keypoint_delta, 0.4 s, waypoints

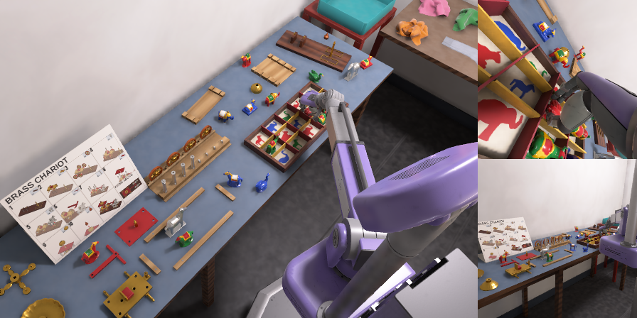R 376 1357 1220, 19 95 23, -73 -2 68, 29, tips 15 24 122, 24 66 123, 6 69 123, -8 30 73, -16 29 62. Base. Camera 1405, 4 82 57, 100 -5 0

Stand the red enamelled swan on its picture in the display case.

R500499500503500497495500505t500496500i500502500m500503500r500500500l501501501 B500500500
